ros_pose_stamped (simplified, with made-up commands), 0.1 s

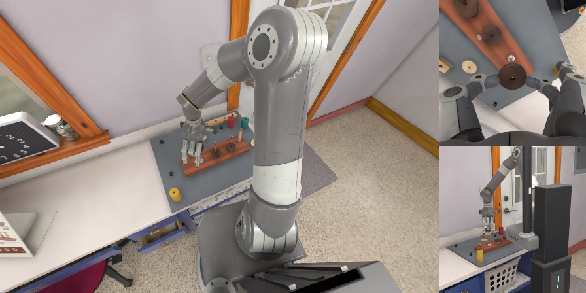R 498 120 965, -2 2 -100, -87 49 3, 49, tips 0 -37 160, 30 95 177, 0 34 162, -30 95 176. Base. Head -15 56. Camera 9 138 1661, 55 -14 -82, -25 -97 0
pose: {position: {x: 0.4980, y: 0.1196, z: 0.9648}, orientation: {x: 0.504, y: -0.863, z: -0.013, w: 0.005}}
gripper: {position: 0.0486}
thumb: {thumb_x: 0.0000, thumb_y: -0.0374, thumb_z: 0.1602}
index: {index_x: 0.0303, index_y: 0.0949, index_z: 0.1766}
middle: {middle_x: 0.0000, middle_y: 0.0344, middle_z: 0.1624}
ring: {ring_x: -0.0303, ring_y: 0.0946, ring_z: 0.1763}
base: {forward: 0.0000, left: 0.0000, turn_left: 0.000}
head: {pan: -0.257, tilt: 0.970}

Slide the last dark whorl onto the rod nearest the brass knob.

pose: {position: {x: 0.4963, y: 0.1170, z: 0.9607}, orientation: {x: 0.505, y: -0.863, z: -0.012, w: 0.006}}
gripper: {position: 0.0337}
thumb: {thumb_x: 0.0000, thumb_y: -0.0315, thumb_z: 0.1583}
index: {index_x: 0.0303, index_y: 0.0954, index_z: 0.1759}
middle: {middle_x: 0.0000, middle_y: 0.0263, middle_z: 0.1597}
ring: {ring_x: -0.0303, ring_y: 0.0942, ring_z: 0.1765}
head: {pan: -0.255, tilt: 0.970}
